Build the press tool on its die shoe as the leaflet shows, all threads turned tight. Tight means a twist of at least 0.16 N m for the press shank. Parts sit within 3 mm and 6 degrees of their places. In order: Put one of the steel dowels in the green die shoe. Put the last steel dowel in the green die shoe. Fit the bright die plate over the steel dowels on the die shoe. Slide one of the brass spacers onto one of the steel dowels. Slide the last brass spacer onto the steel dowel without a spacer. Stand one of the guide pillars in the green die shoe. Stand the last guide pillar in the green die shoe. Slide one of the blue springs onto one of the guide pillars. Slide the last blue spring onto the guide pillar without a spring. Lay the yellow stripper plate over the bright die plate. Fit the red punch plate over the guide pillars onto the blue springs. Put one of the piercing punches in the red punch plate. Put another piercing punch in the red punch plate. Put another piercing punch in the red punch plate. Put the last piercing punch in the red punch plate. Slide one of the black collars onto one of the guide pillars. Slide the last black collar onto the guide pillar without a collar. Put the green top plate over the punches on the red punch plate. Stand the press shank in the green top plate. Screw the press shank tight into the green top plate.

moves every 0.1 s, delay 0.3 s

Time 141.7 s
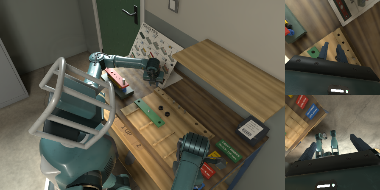C545 R534683330500600500514500401110e501641264 L520733502508594533598499481027e442687498

L536508478500508500500
L528508483500506500500
L519508489500505500500
L510510495
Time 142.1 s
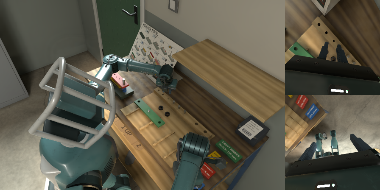C545 R534683330500600500514500401110e501640264 L539736490513594532594498466027e460689495

L503514498
L500513499
L500507500
hold
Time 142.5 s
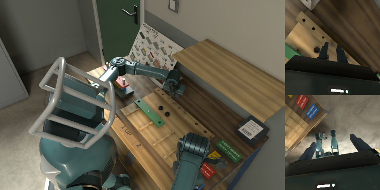C545 R534683330500600500514500401110e501640264 L548739485515594531591499459027e469690492

hold
hold
L500502500
L500505500
L500510500
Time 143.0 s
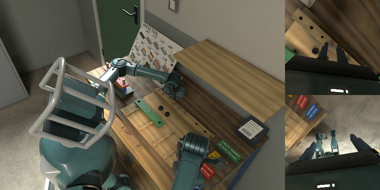C545 R534683330500600500514500401110e501640264 L548743485515594531591499459027e469691492

L500513500
L499513500
L499509500500500499500
L500505500
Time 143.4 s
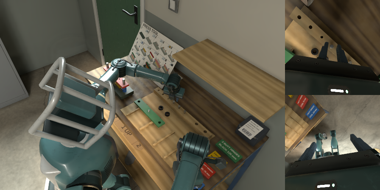C545 R534683330500600500514500401110e501640264 L548746485515594531591499459027e469692492

hold
hold
L500500500500500500473
hold
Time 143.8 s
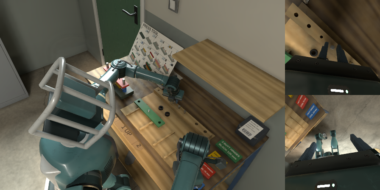C545 R534683331500600500514500401110e501640264 L548749485516594531591498459027e468693492

hold
hold
hold
hold
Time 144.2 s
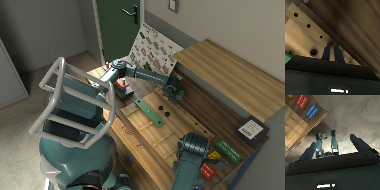C545 R534683330500600500514500401110e501640264 L548749485516594531591498459013e468693492

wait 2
L500492500
L500483500
L500475500
L499473500
L494477503500499501500
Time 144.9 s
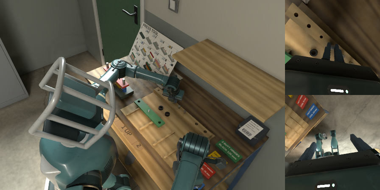C545 R534683331500600500514500401110e501640264 L548748485516594531591498459012e468693492

L488483507500497501500
L478487513500494500500
L469487518500492500500
L460487524500490500500
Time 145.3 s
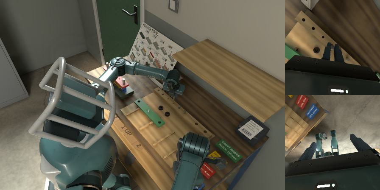C545 R534683330500600500514500401110e501640264 L547738485515594531592498460012e467690493

L455487527500489500500
L452488528500488500500
L451489528500488501500
L451490528500488501500
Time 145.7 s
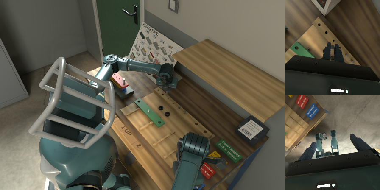C545 R534683330500600500514500401110e501640264 L535732493512594532595498470012e456688496

L451491528500488500500
L451493528500488500500
L452494528500488501500
L452495528500488501500e461499493
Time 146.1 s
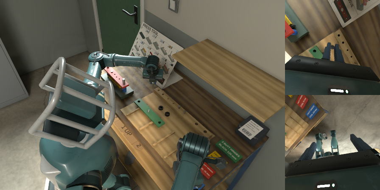C545 R534683331500600500514500401110e501640264 L514728504506594534599498487012e437685498

L451496528500488500500
L451498528500488500500
L451499528500488500500
L452500528500489500500
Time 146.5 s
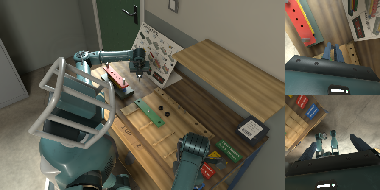C545 R534683330500600500514500401110e501640264 L493725516500594534600499504012e419683496

L453500527500489501500e471501486
L457501524500489501500e478502488
L464502521501491500500e483502490
L474503515501494500500e487501492
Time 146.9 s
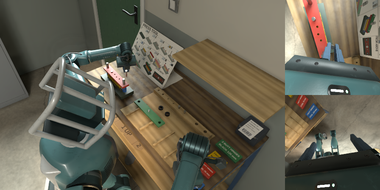C545 R534683330500600500514500401110e501640264 L473725528495594533598498521012e404682490

L483503509500496500500e494499496
L492503505
L497503502500499500500
hold
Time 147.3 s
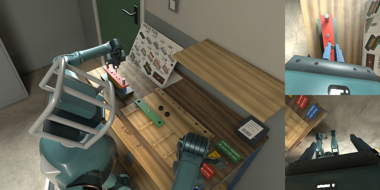C545 R534683331500600500514500401110e501640264 L457725537490594533594498534012e396683485

hold
hold
L500501500
L500502499
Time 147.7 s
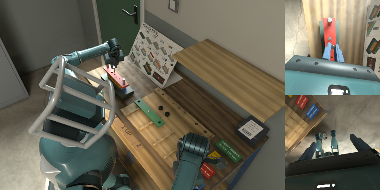C545 R534683330500600500514500401110e501640264 L455727538489594532593498536012e395683485

L500503499
L500504499501500500500
L500506499
L500509499
L500511500
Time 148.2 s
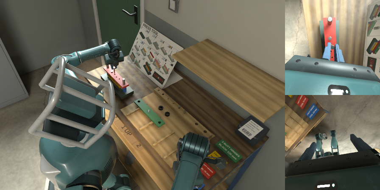C545 R534683330500600500514500401110e501640264 L455727538489594533593498536012e395683485

L501514500
L500515500
L500515500
L500513500
